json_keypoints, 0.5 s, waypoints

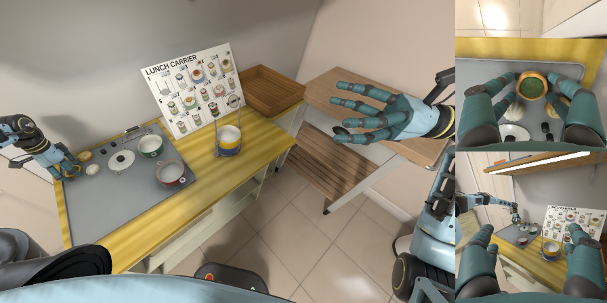R 440 -154 354, 12 99 -7, 99 -13 -3, 112, tips 19 -66 131, 19 66 131, -19 66 131, -19 -66 131. L 344 659 23, 0 0 -100, 64 77 0, 50, tips 18 33 131, 19 -33 131, -19 -33 131, -19 33 131. Base. Camera 127 17 566, 61 12 -78, 20 -98 0
{"right": {"points": [425.5, -272.4, 362.5, 375.0, -145.4, 356.0, 505.6, -162.0, 352.0], "thumb": [18.6, -65.8, 131.2], "index": [18.6, 65.7, 131.2], "middle": [-18.6, 65.7, 131.2], "ring": [-18.6, -65.7, 131.2]}, "left": {"points": [343.6, 659.7, 143.0, 366.2, 686.3, 22.9, 321.3, 632.7, 23.0], "thumb": [18.5, 33.1, 130.8], "index": [18.6, -33.1, 130.7], "middle": [-18.6, -33.0, 131.0], "ring": [-18.6, 32.6, 131.0]}, "base": [0.0, 0.0, 0.000]}

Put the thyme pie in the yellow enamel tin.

{"right": {"points": [425.4, -273.3, 362.3, 374.9, -146.2, 355.9, 505.5, -162.8, 352.0]}, "left": {"points": [344.4, 660.0, 142.8, 361.4, 680.9, 22.6, 326.0, 638.5, 22.9], "thumb": [18.5, 24.6, 130.8], "index": [18.6, -25.2, 130.8], "middle": [-18.6, -25.1, 131.0], "ring": [-18.6, 24.8, 131.1]}, "base": [-0.1, 0.2, 0.000]}
